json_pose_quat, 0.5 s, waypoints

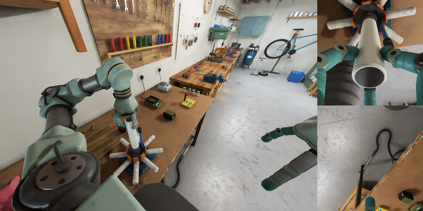R 365 -115 414, 0 0 -100, 0 100 0, 142, tips 0 -82 147, 71 41 147, -71 41 147. L 286 370 316, 0 -2 -100, 94 34 -1, 32, tips 0 23 145, 21 -13 145, -21 -13 146. Base. Head 38 36. Camera 94 56 672, 64 50 -59, 61 -79 0
{"right": {"position": [0.365, -0.115, 0.414], "rotation": [0.002, -0.001, -1.000, 0.000], "gripper": 0.142, "thumb": [0.000, -0.082, 0.147], "index": [0.071, 0.041, 0.147], "middle": [-0.071, 0.041, 0.147]}, "left": {"position": [0.286, 0.370, 0.316], "rotation": [0.005, 0.575, 0.818, -0.009], "gripper": 0.032, "thumb": [0.000, 0.023, 0.145], "index": [0.021, -0.013, 0.145], "middle": [-0.021, -0.013, 0.146]}, "base": [0.000, 0.000, 0.000], "head": [0.661, 0.630]}

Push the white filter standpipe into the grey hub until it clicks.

{"right": {"rotation": [0.001, -0.001, -1.000, 0.000]}, "left": {"position": [0.286, 0.370, 0.301], "rotation": [0.006, 0.575, 0.818, -0.009], "gripper": 0.018, "thumb": [0.000, -0.009, 0.125], "index": [-0.018, 0.009, 0.114], "middle": [0.019, 0.012, 0.112]}}
